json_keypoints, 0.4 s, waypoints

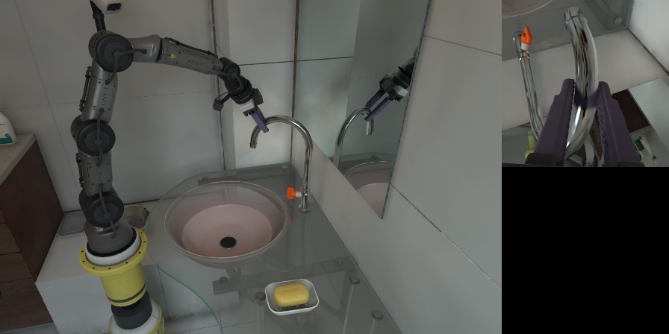R 470 215 1092, 49 29 -82, 11 92 39, 23. Camera 231 -749 1516, 17 85 -50, 98 -21 -2
{"arm": {"points": [410.8, 180.6, 1190.4, 467.5, 195.3, 1083.5, 472.3, 234.3, 1100.0]}}

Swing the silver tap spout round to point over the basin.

{"arm": {"points": [407.6, 125.9, 1191.5, 457.4, 158.1, 1085.5, 452.2, 192.6, 1100.3]}}
